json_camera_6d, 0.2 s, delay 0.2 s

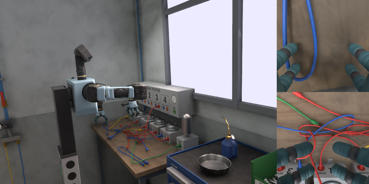R -40 197 1644, 7 98 16, -43 -12 89, 23, tips 18 -20 109, 19 20 109, -19 20 109, -19 -20 109. L -371 315 2125, 8 98 17, -97 11 -21, 75, tips 19 46 131, 19 -46 131, -19 -45 131, -19 45 131. Base. Camera 674, -7 -98 -17
{"right": {"position": [-0.040, 0.197, 1.644], "rotation": [-0.898, 0.130, -0.420, -0.435, -0.120, 0.893], "gripper": 0.023, "thumb": [0.018, -0.020, 0.109], "index": [0.019, 0.020, 0.109], "middle": [-0.019, 0.020, 0.109], "ring": [-0.019, -0.020, 0.109]}, "left": {"position": [-0.371, 0.315, 2.125], "rotation": [0.228, 0.150, -0.962, -0.971, 0.112, -0.212], "gripper": 0.075, "thumb": [0.019, 0.046, 0.131], "index": [0.019, -0.046, 0.131], "middle": [-0.019, -0.045, 0.131], "ring": [-0.019, 0.045, 0.131]}, "base": [0.000, 0.000, 0.000]}

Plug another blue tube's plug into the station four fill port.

{"right": {"position": [-0.041, 0.197, 1.644], "rotation": [-0.898, 0.130, -0.420, -0.435, -0.120, 0.893], "gripper": 0.023, "thumb": [0.018, -0.020, 0.109], "index": [0.019, 0.020, 0.109], "middle": [-0.019, 0.019, 0.109], "ring": [-0.019, -0.020, 0.109]}, "left": {"position": [-0.365, 0.302, 2.125], "rotation": [0.228, 0.150, -0.962, -0.971, 0.112, -0.212], "gripper": 0.076, "thumb": [0.019, 0.046, 0.131], "index": [0.019, -0.046, 0.131], "middle": [-0.019, -0.046, 0.131], "ring": [-0.019, 0.046, 0.131]}, "base": [0.000, 0.000, 0.000]}
